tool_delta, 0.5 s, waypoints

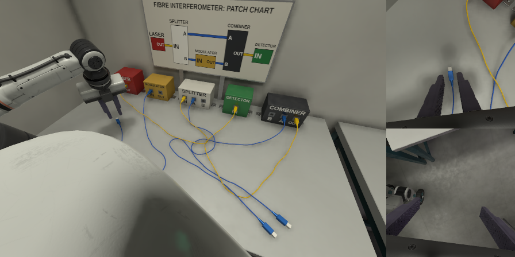R 534 221 -315, 0 100 0, 71 0 -71, 128. L -314 398 484, -17 95 26, 84 0 55, 27. Base. Head 45 45. Camera 454, 0 71 71, 100 0 0

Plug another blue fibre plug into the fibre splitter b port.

L490499537500500501500 B500500500
